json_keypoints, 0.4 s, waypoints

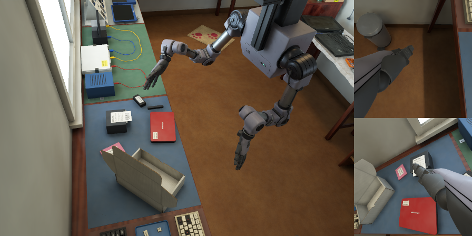R 517 -205 1007, 11 91 -40, 82 -31 -48, 28, tips 55 104 75, 30 141 100, 5 153 102, -20 145 97, -44 120 88. L 372 264 884, 43 -55 -72, 9 -76 64, 29, tips 55 -104 74, 30 -143 97, 5 -153 102, -20 -144 97, -44 -120 88. Base. Camera 1035 782 1989, -36 -56 -75, -88 47 7
{"right": {"points": [503.9, -314.3, 1055.3, 497.7, -197.8, 1018.4, 536.8, -212.9, 995.3], "thumb": [55.1, 104.1, 74.5], "index": [29.9, 140.6, 100.5], "middle": [5.0, 153.3, 101.9], "ring": [-20.1, 144.8, 97.3], "little": [-43.8, 119.9, 88.3]}, "left": {"points": [320.5, 330.0, 969.7, 374.6, 245.3, 899.7, 370.0, 282.8, 868.1], "thumb": [55.0, -103.9, 74.3], "index": [30.3, -143.0, 97.4], "middle": [5.0, -153.2, 102.0], "ring": [-20.1, -144.4, 97.2], "little": [-43.8, -120.1, 88.1]}, "base": [0.0, 0.0, 0.000]}

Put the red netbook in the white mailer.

{"right": {"points": [488.5, -304.0, 1034.8, 503.5, -183.8, 1017.4, 534.1, -202.0, 984.8], "thumb": [56.0, 104.1, 74.6], "index": [29.9, 143.3, 96.8], "middle": [5.0, 152.5, 102.5], "ring": [-20.2, 144.2, 97.6], "little": [-44.3, 122.0, 85.3]}, "left": {"points": [414.8, 269.2, 979.0, 443.2, 159.2, 932.9, 448.4, 188.6, 893.0], "index": [30.1, -142.0, 98.1], "middle": [5.0, -153.2, 102.4], "ring": [-20.3, -144.4, 97.1], "little": [-43.8, -122.1, 85.1]}, "base": [0.0, -0.1, 0.000]}
